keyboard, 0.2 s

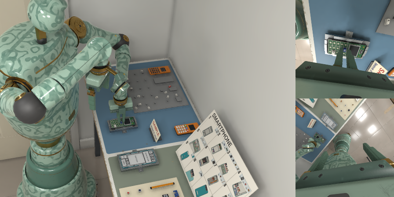R -105 955 998, -1 100 0, -31 0 -95, 110. L -32 1418 1319, 5 100 -4, 97 -4 23, 12. Base. Camera 1465, 5 69 72, 100 -7 0

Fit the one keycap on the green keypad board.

L> d10 r13 w10 k1 q4
